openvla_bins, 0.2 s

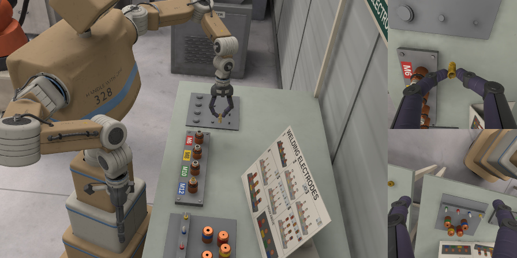R -201 243 1181, -3 75 66, -12 -66 74, 126, tips 0 -74 146, 0 74 147. L 113 -62 1782, -2 83 55, 100 -2 6, 10, tips 0 13 146, 0 -14 147. Base. Camera 1245, 4 -75 -66

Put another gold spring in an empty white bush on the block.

128 128 128 128 128 128 255 128 128 128 128 128 128 113 147 101 118 129 126 0 128 128 128 128 128 128 128 128 128
